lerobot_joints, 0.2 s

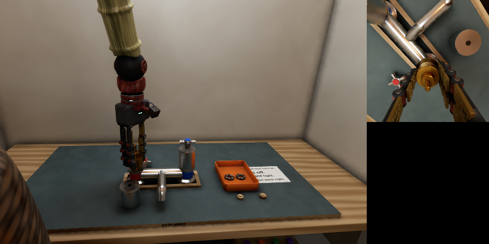R joints 7 34 42 81 0 23 -72, 585 -64 102, 0 0 -100, -91 41 0, 41. Torso joints 416. Base. Camera -3 -287 448, 93 12 -34, 14 -99 3
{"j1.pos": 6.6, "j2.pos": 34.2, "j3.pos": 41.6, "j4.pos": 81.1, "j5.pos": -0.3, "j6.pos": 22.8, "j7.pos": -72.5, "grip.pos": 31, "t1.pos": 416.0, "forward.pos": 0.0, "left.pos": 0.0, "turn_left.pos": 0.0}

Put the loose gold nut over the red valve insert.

{"j1.pos": 6.8, "j2.pos": 34.3, "j3.pos": 41.5, "j4.pos": 81.1, "j5.pos": 0.8, "j6.pos": 22.7, "j7.pos": -43.5, "grip.pos": 24, "t1.pos": 415.9, "forward.pos": -0.1, "left.pos": 0.0, "turn_left.pos": 0.0}
